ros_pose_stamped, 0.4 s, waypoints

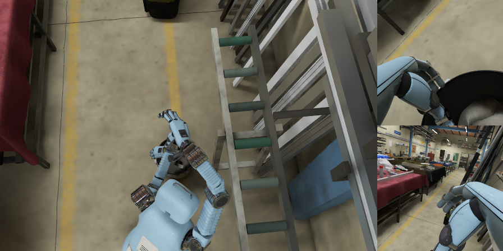R 443 213 1222, -30 45 -84, 63 76 18, 108, tips 16 23 126, 25 155 127, 7 155 127, -11 156 122, -28 156 103. L 530 393 324, 25 -32 -92, 43 -81 40, 79, tips 16 -41 127, 25 -137 127, 6 -137 127, -11 -138 122, -28 -141 106. Camera 86 -255 2686, 28 25 -93, 64 -77 -2
right_pose: {position: {x: 0.4427, y: 0.2127, z: 1.2225}, orientation: {x: -0.305, y: -0.911, z: -0.171, w: 0.220}}
right_gripper: {position: 0.1080}
right_thumb: {thumb_x: 0.0161, thumb_y: 0.0228, thumb_z: 0.1263}
right_index: {index_x: 0.0249, index_y: 0.1552, index_z: 0.1273}
right_middle: {middle_x: 0.0065, middle_y: 0.1551, middle_z: 0.1273}
right_ring: {ring_x: -0.0114, ring_y: 0.1558, ring_z: 0.1225}
right_little: {little_x: -0.0280, little_y: 0.1559, little_z: 0.1030}
left_pose: {position: {x: 0.5298, y: 0.3934, z: 0.3242}, orientation: {x: 0.948, y: 0.243, z: 0.082, w: 0.188}}
left_gripper: {position: 0.0793}
left_thumb: {thumb_x: 0.0159, thumb_y: -0.0414, thumb_z: 0.1274}
left_index: {index_x: 0.0249, index_y: -0.1370, index_z: 0.1272}
left_middle: {middle_x: 0.0061, middle_y: -0.1373, middle_z: 0.1273}
left_ring: {ring_x: -0.0113, ring_y: -0.1380, ring_z: 0.1225}
left_little: {little_x: -0.0277, little_y: -0.1410, little_z: 0.1058}

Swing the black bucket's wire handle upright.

left_pose: {position: {x: 0.5012, y: 0.4248, z: 0.3221}, orientation: {x: 0.898, y: 0.359, z: 0.096, w: 0.235}}
left_gripper: {position: 0.0796}
left_thumb: {thumb_x: 0.0160, thumb_y: -0.0408, thumb_z: 0.1271}
left_index: {index_x: 0.0245, index_y: -0.1369, index_z: 0.1279}
left_middle: {middle_x: 0.0061, middle_y: -0.1375, middle_z: 0.1273}
left_ring: {ring_x: -0.0115, ring_y: -0.1378, ring_z: 0.1226}
left_little: {little_x: -0.0277, little_y: -0.1412, little_z: 0.1057}
